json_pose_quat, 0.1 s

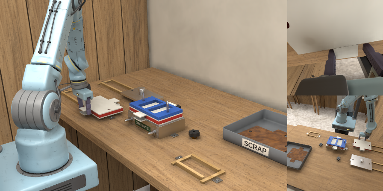R 355 347 34, 0 0 -100, 1 -100 0, 56. Base. Camera -273 -1059 634, 52 78 -35, 82 -57 -5
{"arm": {"position": [0.355, 0.347, 0.034], "rotation": [0.001, -1.000, -0.007, -0.002], "gripper": 0.056}, "base": [0.000, 0.000, 0.000]}

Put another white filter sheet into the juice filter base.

{"arm": {"rotation": [0.001, -1.000, -0.006, -0.002], "gripper": 0.016}}
